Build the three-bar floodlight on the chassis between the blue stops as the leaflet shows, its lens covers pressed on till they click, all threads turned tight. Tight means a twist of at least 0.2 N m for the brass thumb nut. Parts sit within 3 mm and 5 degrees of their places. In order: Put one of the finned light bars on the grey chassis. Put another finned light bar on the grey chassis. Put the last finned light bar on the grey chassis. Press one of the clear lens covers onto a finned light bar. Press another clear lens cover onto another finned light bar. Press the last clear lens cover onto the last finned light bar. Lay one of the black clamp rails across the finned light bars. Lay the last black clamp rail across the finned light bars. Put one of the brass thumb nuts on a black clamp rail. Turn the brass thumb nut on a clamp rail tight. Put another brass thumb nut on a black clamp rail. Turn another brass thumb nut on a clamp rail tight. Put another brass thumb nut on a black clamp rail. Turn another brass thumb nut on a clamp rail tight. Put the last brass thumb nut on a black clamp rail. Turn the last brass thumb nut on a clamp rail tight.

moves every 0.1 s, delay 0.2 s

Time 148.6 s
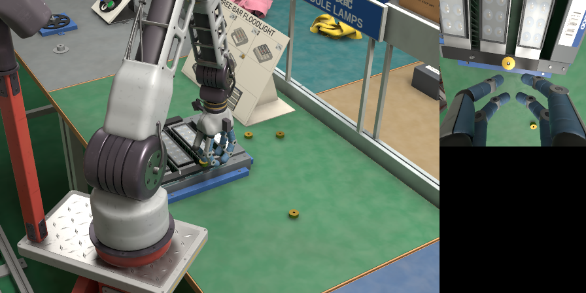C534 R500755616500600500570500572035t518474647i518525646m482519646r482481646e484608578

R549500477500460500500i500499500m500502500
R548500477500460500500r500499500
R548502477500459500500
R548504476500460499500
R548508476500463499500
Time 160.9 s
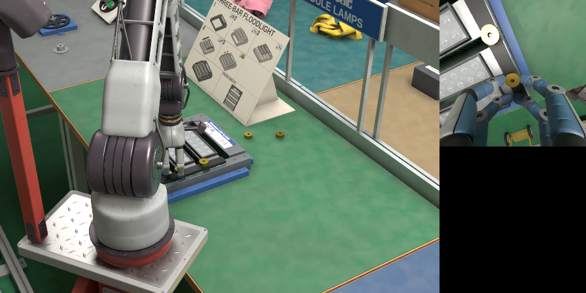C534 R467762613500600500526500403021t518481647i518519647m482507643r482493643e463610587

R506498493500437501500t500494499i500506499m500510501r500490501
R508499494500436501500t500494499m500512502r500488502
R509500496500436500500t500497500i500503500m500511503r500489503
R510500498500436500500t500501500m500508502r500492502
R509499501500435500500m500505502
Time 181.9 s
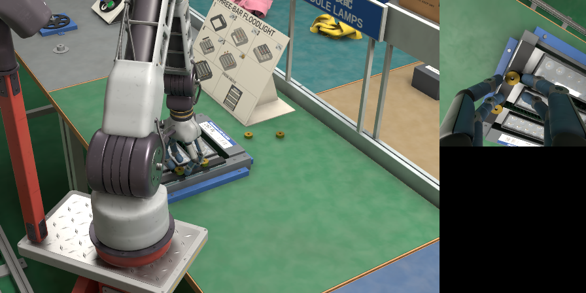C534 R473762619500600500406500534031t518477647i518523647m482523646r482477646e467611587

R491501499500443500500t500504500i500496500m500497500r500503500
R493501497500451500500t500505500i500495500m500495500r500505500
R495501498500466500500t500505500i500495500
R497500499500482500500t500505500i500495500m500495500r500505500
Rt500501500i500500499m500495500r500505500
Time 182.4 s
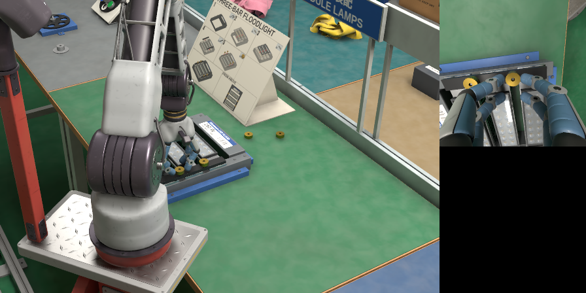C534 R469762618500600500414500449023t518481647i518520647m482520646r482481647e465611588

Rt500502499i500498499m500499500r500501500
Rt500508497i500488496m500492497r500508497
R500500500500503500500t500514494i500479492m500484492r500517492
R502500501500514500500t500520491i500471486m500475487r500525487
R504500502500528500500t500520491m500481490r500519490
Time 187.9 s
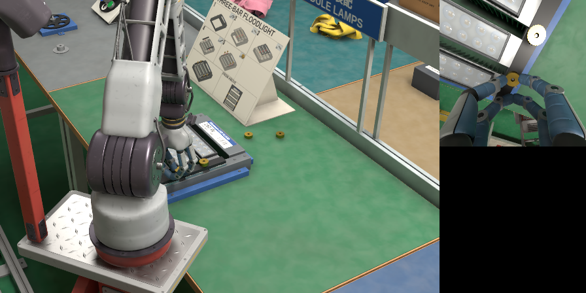C534 R469762611500600500585500447016t517485646i518517646m482505642r482495642e465609586

Rt501517493i499475489m500484491r500516491
R500499500t500501500i500499500m500499500r500501500
Rt500499500i500501500m500501500r500499500
R500498500
R500495500t500500499r500500499
R500488500t500500499i500500499m500500499
R505484504t500498500i500501500m500502500r500498500
R513484511500499500500t501494500i500506500m500510502r500490502
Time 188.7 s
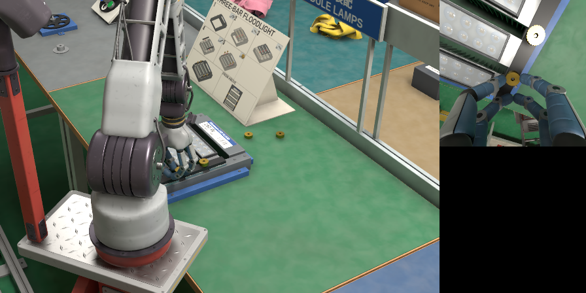C534 R469761611500600500585500447021t517482646i518519647m482507642r482493642e465607584

R523489521500492500500t501493500i500507500m500514503r500486503
R532493530500481500500t501495500i500505500m500514503r500486503
R539497535500471500500m500510502r500490502
R541499537500464500500
R540500535500460500500m500503501r500497501
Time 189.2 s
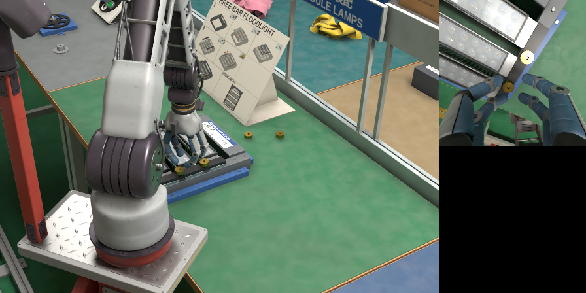C534 R479755620500600500592500462033t518475646i518525646m482521645r482479645e471607582

R538500534500459500500
R537500532500459500500
R535500531501459500500
R534501530501459500500
R534500530501459499500
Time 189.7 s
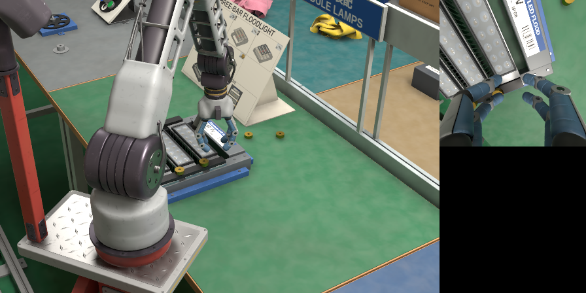C534 R498755637499600499596501529034t518475646i518525646m482525646r482475646e481615588

R534501530500459499500
R533500530500459500500
R534501531500460500500
R535500531501460500500
R537502533501459500500
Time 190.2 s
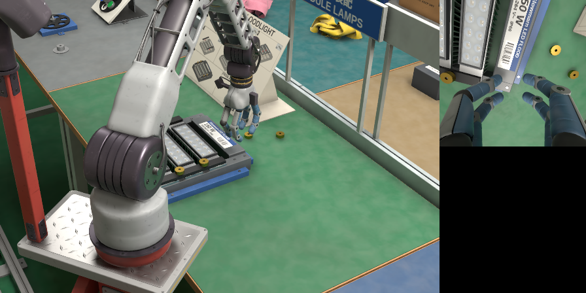C534 R515755652500600499554501584034t518475646i518525646m482525646r482475646e490625594

R539503535500459500500
R542507537500461500500
R543511539500463500500
R541517536501472500500
R536522532
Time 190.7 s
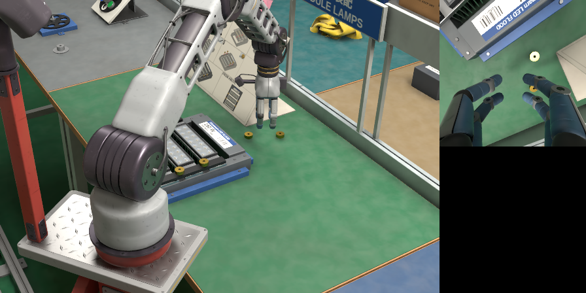C534 R535756669500600499488500599034t518475646i518525646m482525646r482475646e500644602

R527524524501496499500
R518526516
R509522509
R505517504
R502510502
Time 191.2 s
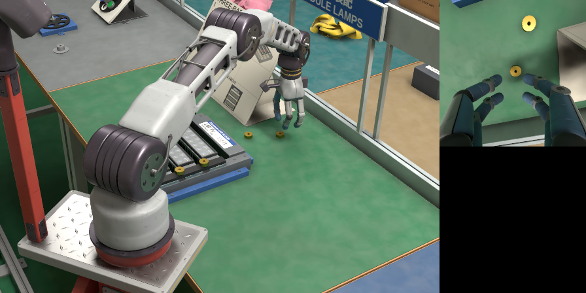C534 R549767682500600500469500595034t518475646i518525646m482525646r482475646e506668607

hold
hold
hold
hold
hold
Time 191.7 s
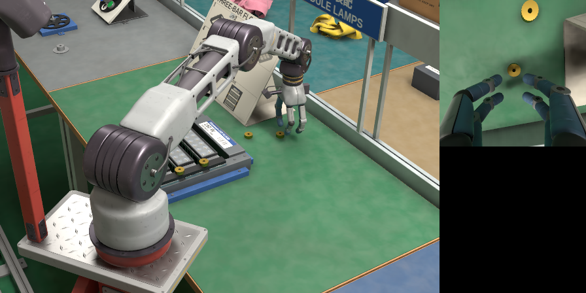C534 R550771682500600500469500595034t518475646i518525646m482525646r482475646e507670607

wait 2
R495504500
R491508500
R492512500
R497514500
R500513500
R500510500
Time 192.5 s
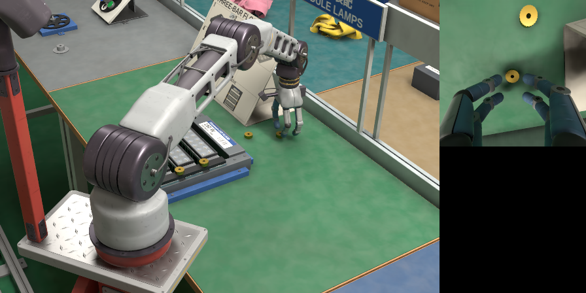C534 R547774682500600500469500595034t518475646i518525646m482525646r482475646e506672608

hold
R500503499
R500503499499500501500t500501500i500500501m500499500r500501500
Rt500504500i500496500m500496500r500505500
Rt500508500i500492500m500492500r500508500
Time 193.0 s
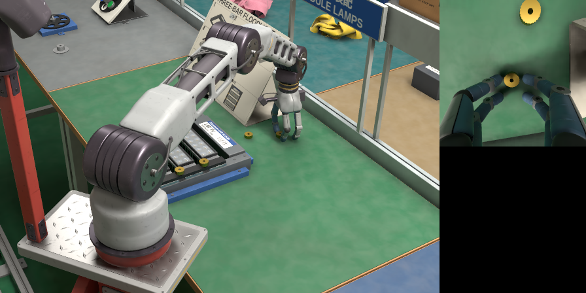C534 R547777683500600500469500595033t518475646i518525646m482525646r482475646e506673608

Rt500510500i500490500m500490500r500510500
Rt500502499i500495499m500496499r500504499
Rt500505498i500491497m500492497r500509497
Rt500507497i500487496m500490496r500510496
Ri500489497
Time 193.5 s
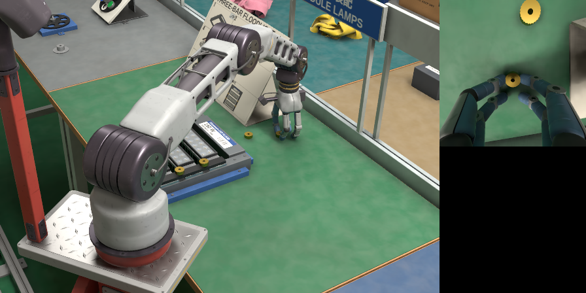C534 R547777683500600500469500595021t518482646i518519646m482516646r482484646e506674609

Rt500509497i500489496m500494498r500506498
Ri500488496
Rm500498500
hold
R500498500t500511496i500484495m500495498r500505498
R500490500t500512496m500494498r500506498
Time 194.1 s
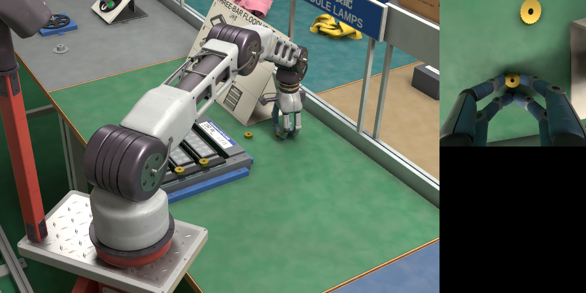C534 R547777682499600500469500595018t518483646i518517645m482507643r482493642e506674609

R499478500500498499500t500513496i500483494r500507498
R497465500500495500500m500494498
R489460500500487500500
R478461500500476500500
R465468499500467500500
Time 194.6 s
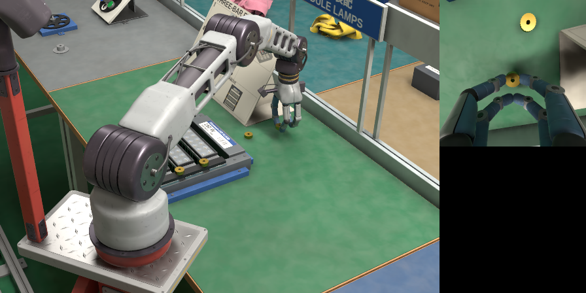C534 R546765682500600500462500592018t518484646i518517646m482506643r482494643e504664607

R456477499500462501500
R453485499500460501500
R453492499499459500500
R456496499499458500500
R457498499500458501500
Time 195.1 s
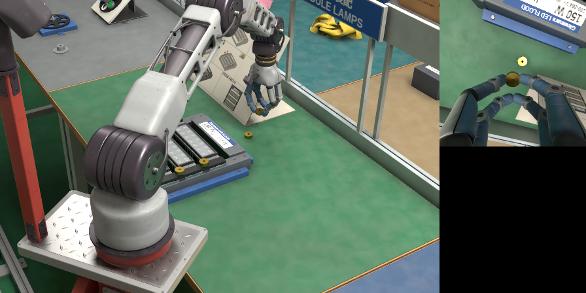C534 R525755682500600500414500551018t518484646i518517646m482506643r482494643e493646606

R458499498500459501500
R458500499500459500500
R458500499500459500500
R458500499500459501500
R457499498499459501500
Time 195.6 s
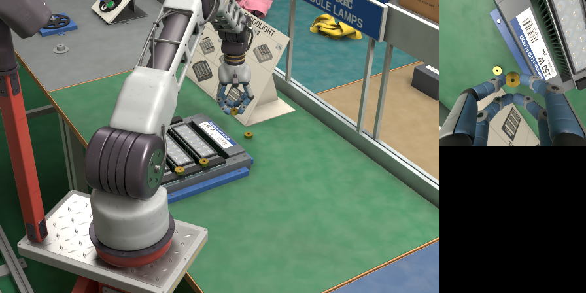C534 R504754681500600500402500482018t518484646i518517646m482506643r482494643e481639607

R456500499499459501500
R454499499500459500500
R452500499500459501500
R447499499500459501500
R443501498500460501500
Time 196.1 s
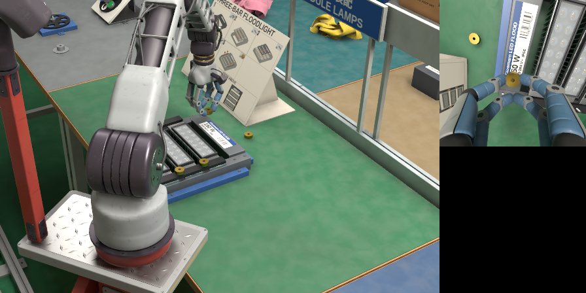C534 R481754681500600500438500422018t518484646i518517646m482506643r482494643e469635607

R442502498500469500500
R447503498500484500500
R455504499500495500500
R463504499
R473505499
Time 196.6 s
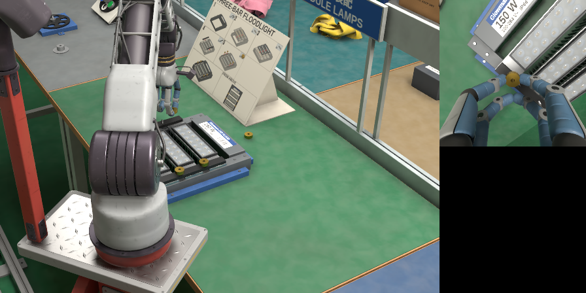C534 R455755680500600500476500403018t518484646i518517646m482506643r482494643e454633608

R483505499
R491505500
hold
hold
hold
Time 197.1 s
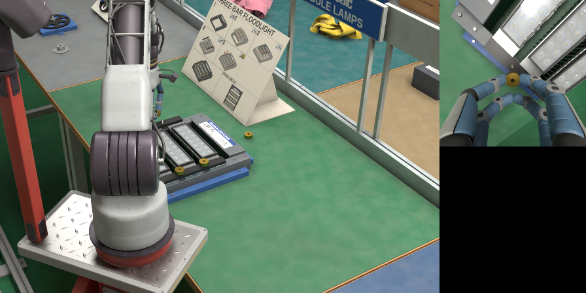C534 R446758680500600500476500403018t518484646i518517646m482506643r482494643e450634608

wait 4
R501500499
R503500499
R505501499
R506501499
R505501499
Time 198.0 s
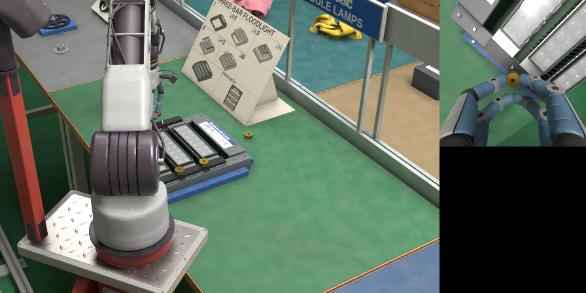C534 R447758679500600500476500403018t518484646i518517646m482506643r482494643e450634608

R505501499
R505502499
R505502498
R504503498
R503504499
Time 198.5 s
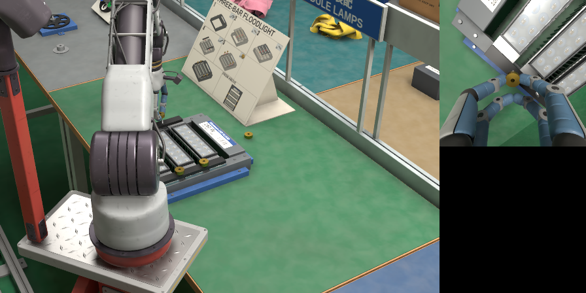C534 R450758679500600500476500403018t518484646i518517646m482506643r482494643e452634608

R501506500
R500506500
R500505500
R500505500
R500504500
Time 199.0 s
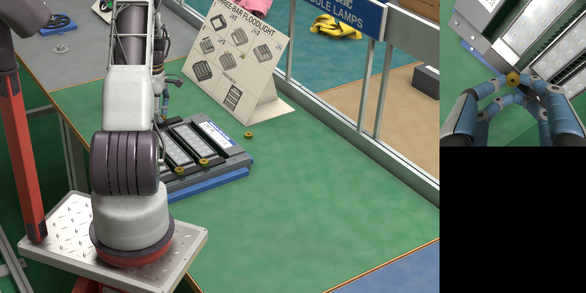C534 R451761679500600500476499403018t518483646i518517646m482506643r482494643e452636609

hold
hold
R501502502500515500500t500515493i500477490m500489494r500510494
R502502505500533500500t500516493i500476490m500488494r500511494
R504502506500549500500t500518492i500474489m500486493r500513493
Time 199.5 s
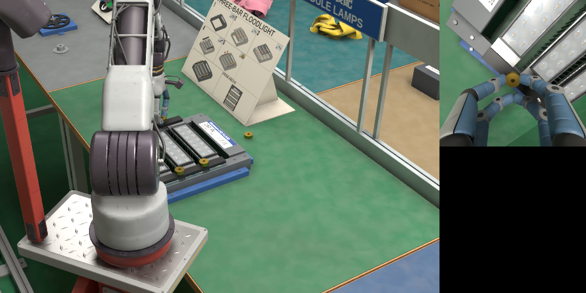C534 R451762679500600500470500405017t518484646i518517646m482506643r482494643e452636609

R506502506500558500500
R508502506500563500500
R509502504500564500500
R509502502500564500500
R509502500500564499500
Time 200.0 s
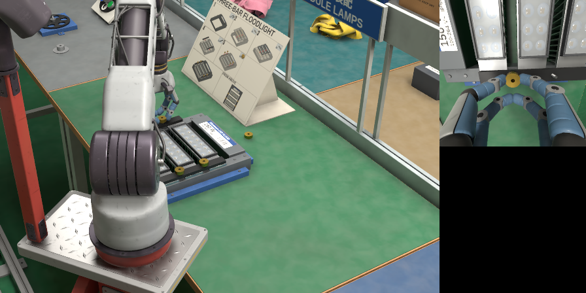C534 R454762682500600500405500470017t518484646i518517646m482506642r482495642e454638611

R509502498500564499500
R509502496500564499500
R508502494500564500500
R506502492500564500500
R504501491501564499500
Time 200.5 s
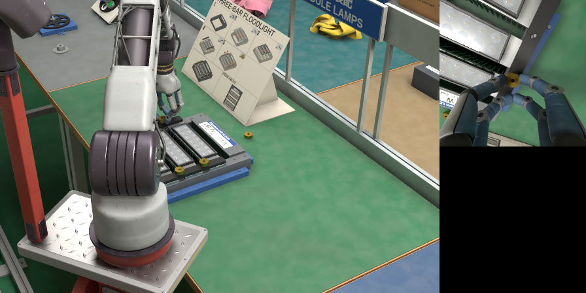C534 R458762681500600499429500571017t518484646i518517646m482506642r482495642e457638610

R502502491500564499500
R500502490500564499500
R498502490500564500500
R496501491500564499500
R495502492500564500500
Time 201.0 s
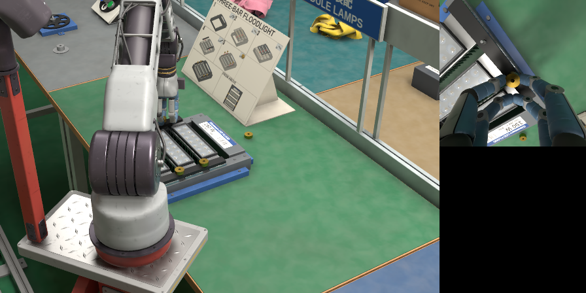C534 R459762676500600500530500595017t518484646i518517646m482506642r482495642e457634608

R493502493500564499500
R491502495500564499500
R490502497500564499500
R490501499500564500500
R490501501500564500500
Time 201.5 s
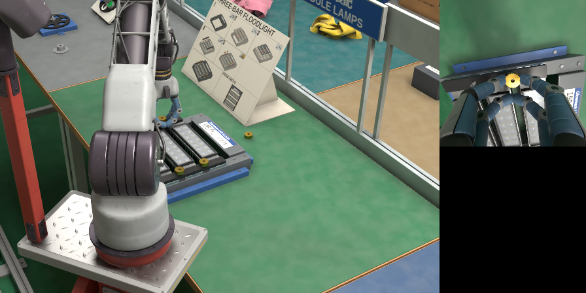C534 R456762673500600500598500518017t518484646i518517646m482506642r482495642e455632607

R491502503500564500500
R491502505500564500500
R493502507500563500500
R495502507499555500500
R497502506499545500500t501513495i499480492m500490495r500510495
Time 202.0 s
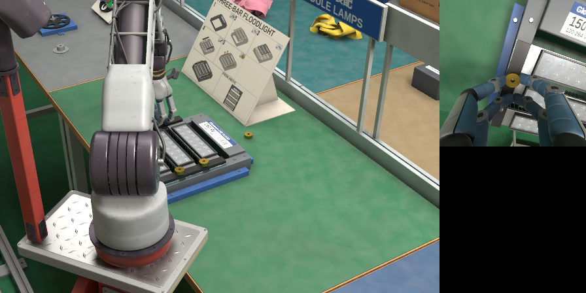C534 R451762675500600500561500421017t518484646i518517646m482506642r482495642e453633608

R498502504500528500500t500505499i500493498m500497499r500503499
R499502501500511500500t500499500i500500501m500501500r500499500
R501501498500488500500i500501500
R502501495500469500500t500499500
R504499493500452501500m500501500r500499500
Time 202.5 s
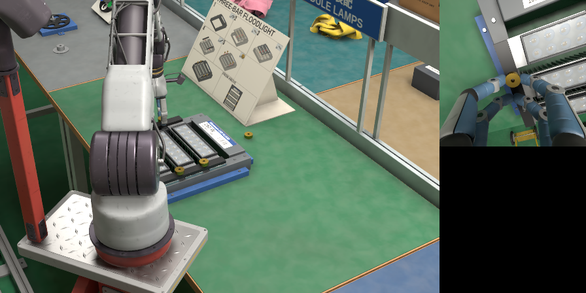C534 R451762676500600500529500404020t518482646i518519647m482507643r482493643e452635608

R505498493499442501500t500498500i500502500m500503500r500497500
R507498494500437500500t500494499i500505499m500509501r500490501
R508499495500436500500t500493500m500512503r500488503
R510499497500436500500t500496500i500503500m500511503r500489503
R510500500500436501500t500500501m500508502r500492502
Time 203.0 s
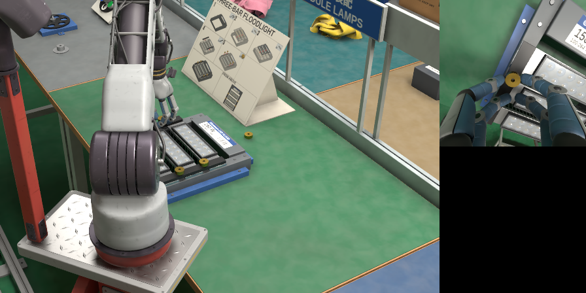C534 R453762673500600500595500469031t518476646i518523646m482515644r482485644e454632607

R509500502500436501500t500502500m500505501r500495501
R509500504500436500500i500499500r500497501
R508499506500436500500
R507499507500436500500
R505500508500436501500
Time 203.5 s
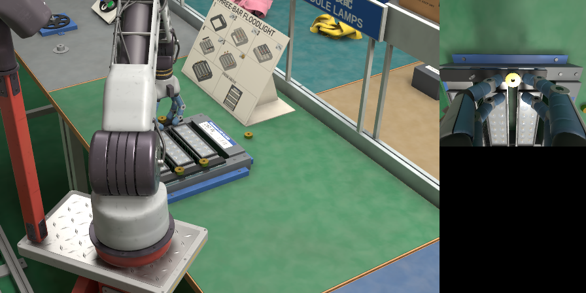C534 R458761674500600500570500571031t518477646i518524647m482523646r482477646e457633607

R502501509500436500500
R500501510500436500500
R498501510500436500500
R497500509500436501500
R494500508500436500500
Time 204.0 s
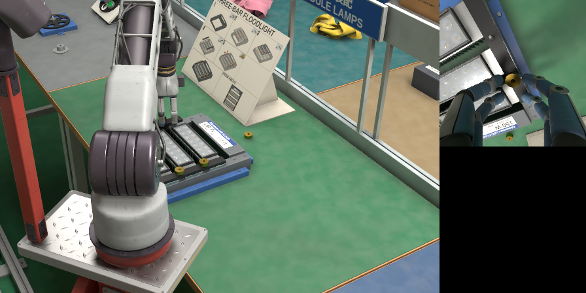C534 R459761679500600500468500595031t518477646i518524647m482523646r482477647e457636609

R493500507500436500500
R491500505500436500500
R491500503500436500500
R490500501500436500500
R491500499500436500500
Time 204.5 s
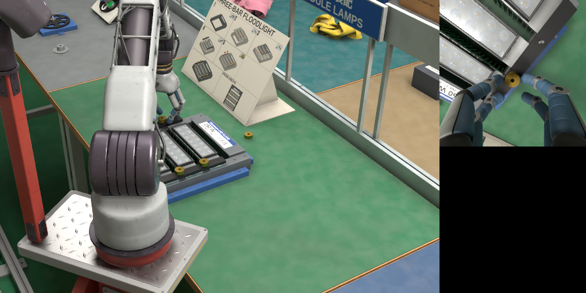C534 R455761682500600500401500514031t518477646i518524647m482523646r482477647e455638610

R491500496499436500500
R491500494500436501500
R493501493500437501500t500501500i500498500m500499500r500502500
R496501493500444500500t500505500i500495500m500496500r500505500
R497501494500455500500
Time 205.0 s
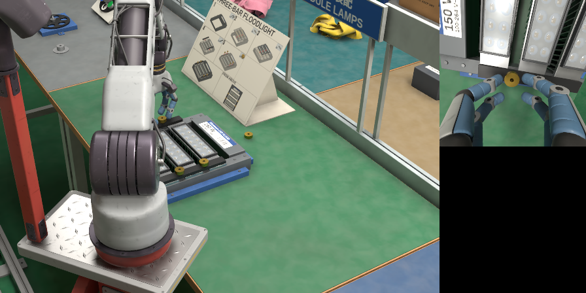C534 R451762680499600500443500418030t518477646i518523647m482523646r482477647e453637610

R499501496500473500500t500505500i500495500m500496500r500505500
R500500498t500502500i500495500m500496500r500505500
Rt500499500i500499500m500496500r500505500
Rm500496501
Rt500505498i500494498m500496499r500504498
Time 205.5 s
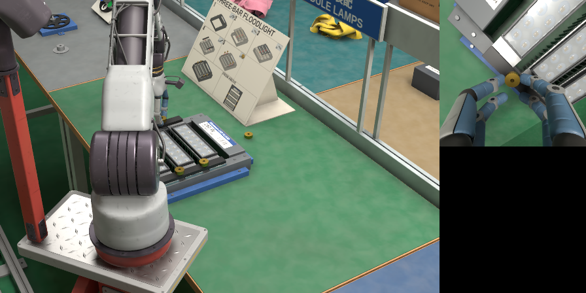C534 R450762678500600500482500402022t518480647i518519647m482517646r482484647e452636609

R500500502500509500500t500512496i500484494m500488495r500513494
R501500504500524500500t500518493i500475489m500481490r500520490
R503500506500541500500t500518493i500475489m500482491r500518491
R505500507500553500500t500518493i500474489r500513494
R507500507500561500500i500475489
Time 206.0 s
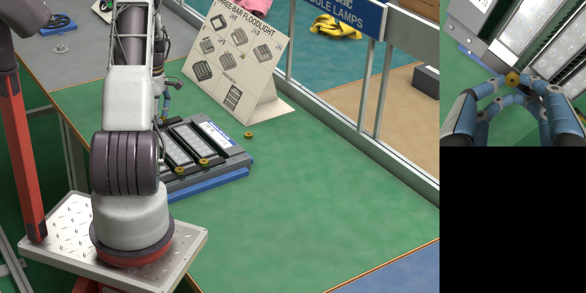C534 R451762679500600500454500411018t518482646i518516646m482507642r482496642e452637610

R508500506500563499500
R509500504500564499500i500474488
R509500502500564499500
R510500499500564500500
R510500497500564500500
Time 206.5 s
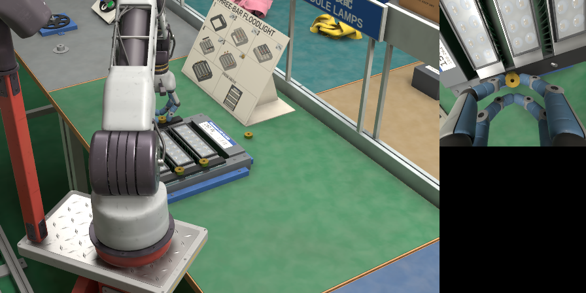C534 R455762682500600500400500498017t518483646i518517646m482507642r482496642e455638611

R509500495500564500500
R507500493500564499500
R506500492500564499500
R504500491500564500500
R502500490500564500500
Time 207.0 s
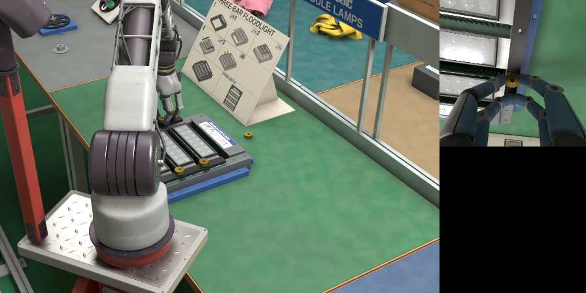C534 R459762680500600500453500588017t518483646i518517646m482507642r482496642e457637610

R500500490500564500500
R497500490500564499500
R495500491500564499500
R493500492500563500500
R492500493500563500500
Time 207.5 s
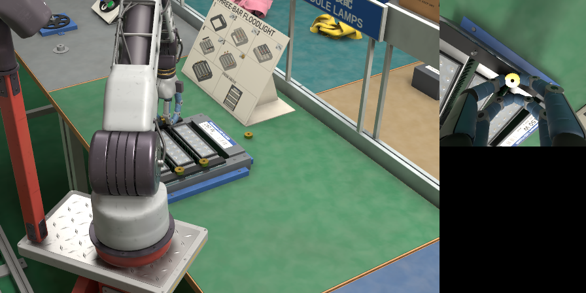C534 R459762675500600500558500581017t518483646i518517646m482507642r482496642e457634608

R491500495500564500500
R490500498500564500500
R490500500500564500500
R490500502500564500500
R491500504500564499500
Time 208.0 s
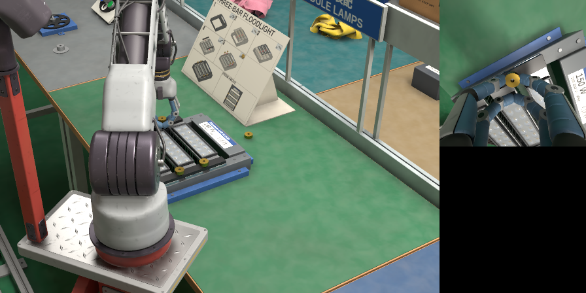C534 R454762673500600500599500486017t518483646i518517646m482507642r482496642e455632607

R492500506500564499500
R493500507500559500500
R496500507500551500500
R498500505500537500500t500509497i499487495m500493497r500506497
R499500503500520500500t500501500i500500501m500499500r500501500
